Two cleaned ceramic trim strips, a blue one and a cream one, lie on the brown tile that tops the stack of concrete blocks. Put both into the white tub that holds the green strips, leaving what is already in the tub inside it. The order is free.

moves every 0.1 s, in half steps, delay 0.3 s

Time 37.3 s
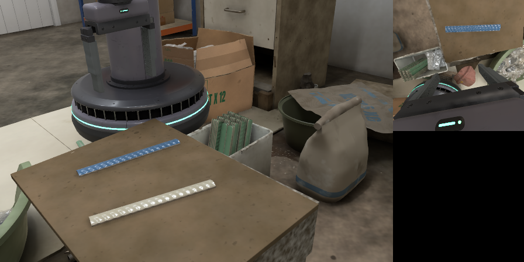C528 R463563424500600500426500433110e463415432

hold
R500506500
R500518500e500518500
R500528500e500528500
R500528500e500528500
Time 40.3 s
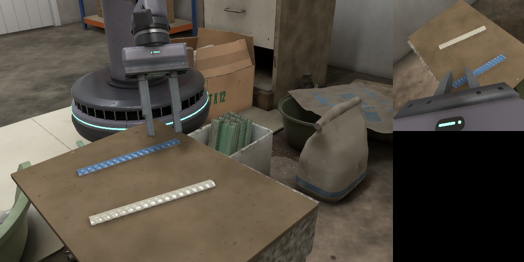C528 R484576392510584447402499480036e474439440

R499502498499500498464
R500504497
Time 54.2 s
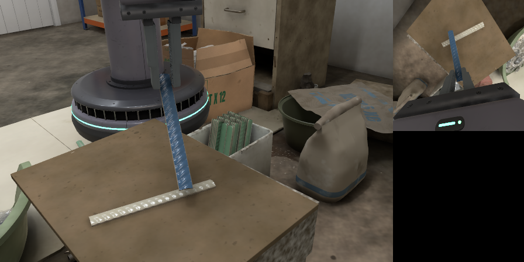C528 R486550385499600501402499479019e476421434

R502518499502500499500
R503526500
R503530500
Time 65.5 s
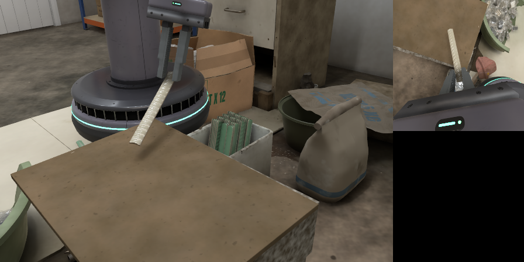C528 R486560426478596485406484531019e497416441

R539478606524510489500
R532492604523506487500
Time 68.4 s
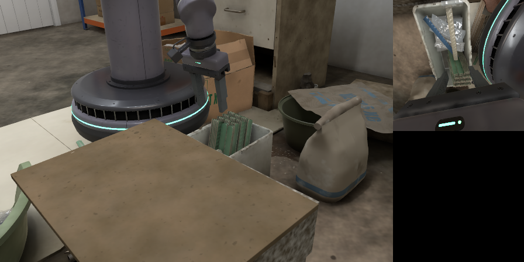C528 R508598470513598516424500564059e500452458

R500408500
R497418502
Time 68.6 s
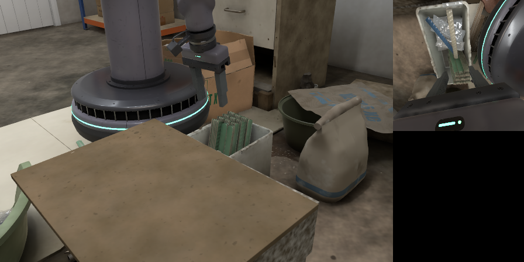C528 R508593470513598516424500565059e501448456

R498440504
R500464503
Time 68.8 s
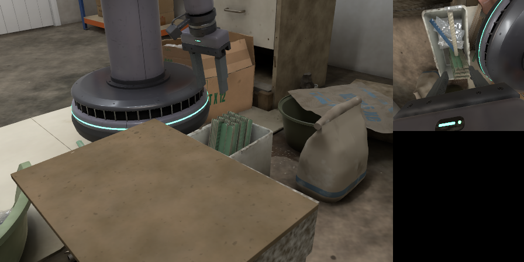C528 R508583470513598515424500565059e504439453

R498486501
hold
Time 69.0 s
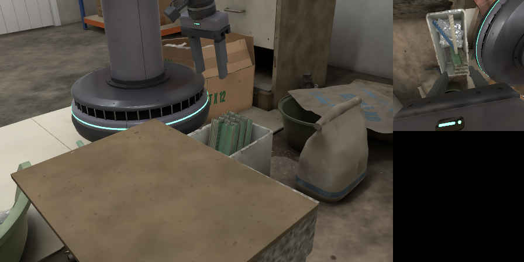C528 R508574470513598515424500564059e506430450

hold
hold
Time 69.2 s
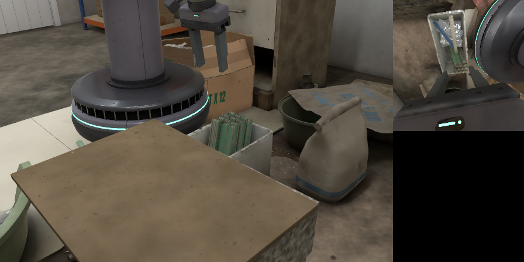C528 R508571470513598515424500565059e507426449

hold
hold
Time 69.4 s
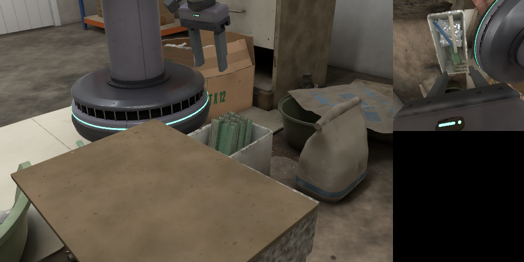C528 R508571470513598516424500564059e506426449

hold
hold
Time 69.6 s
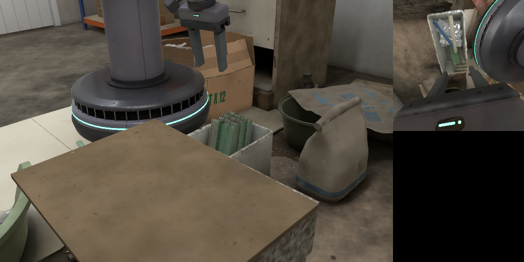C528 R508571470513598516424500564059e506426449

hold
hold
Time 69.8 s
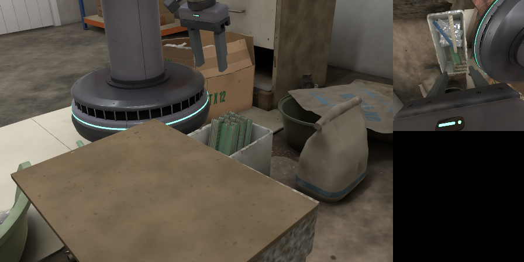C528 R508571470513598516424500564059e506426449

hold
hold
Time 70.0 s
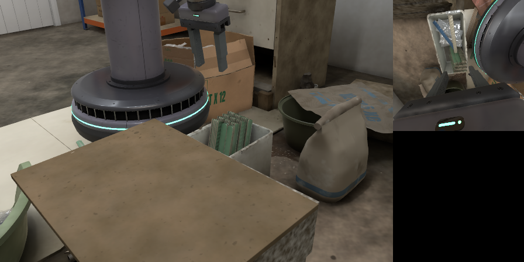C528 R508571470513598516424500564059e506426449

hold
hold
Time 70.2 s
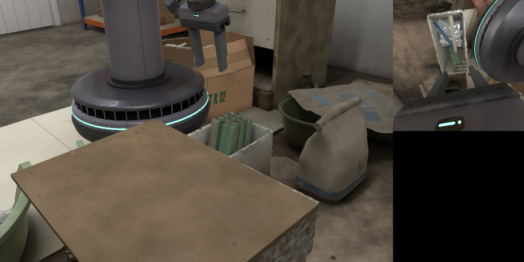C528 R508571470513598516424500564059e506426449

done
